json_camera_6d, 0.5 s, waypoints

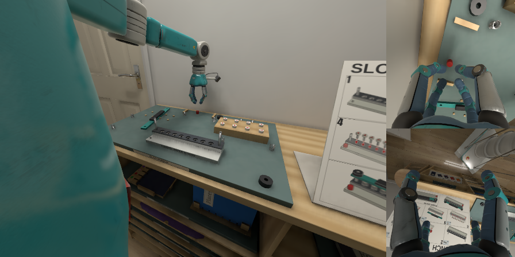R 348 -21 -70, 0 88 47, -57 -39 72, 126, tips 0 -73 123, 72 0 123, 0 72 123, -72 0 123. L 25 -139 646, 0 88 47, 61 38 -70, 26, tips 0 20 123, 20 0 123, 0 -20 123, -20 0 123. Base. Head 55 28. Camera 266, 0 -88 -47
{"right": {"position": [0.348, -0.021, -0.070], "rotation": [-0.820, 0.266, -0.507, -0.573, -0.387, 0.722], "gripper": 0.126, "thumb": [0.000, -0.073, 0.123], "index": [0.072, 0.000, 0.123], "middle": [0.000, 0.072, 0.123], "ring": [-0.072, 0.000, 0.123]}, "left": {"position": [0.025, -0.139, 0.646], "rotation": [0.795, -0.289, 0.533, 0.606, 0.375, -0.701], "gripper": 0.026, "thumb": [0.000, 0.020, 0.123], "index": [0.020, 0.000, 0.123], "middle": [0.000, -0.020, 0.123], "ring": [-0.020, 0.000, 0.123]}, "base": [0.000, 0.000, 0.000], "head": [0.960, 0.488]}

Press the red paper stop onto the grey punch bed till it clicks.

{"right": {"position": [0.347, -0.021, -0.070], "rotation": [-0.819, 0.267, -0.507, -0.573, -0.387, 0.722], "gripper": 0.126, "thumb": [0.000, -0.073, 0.123], "index": [0.072, 0.000, 0.123], "middle": [0.000, 0.072, 0.123], "ring": [-0.072, 0.000, 0.123]}, "left": {"position": [0.024, -0.118, 0.660], "rotation": [0.820, -0.274, 0.503, 0.573, 0.391, -0.721], "gripper": 0.026, "thumb": [0.000, 0.019, 0.123], "index": [0.020, 0.000, 0.123], "middle": [0.000, -0.020, 0.123], "ring": [-0.020, 0.000, 0.123]}, "base": [0.000, 0.000, 0.000], "head": [0.958, 0.488]}
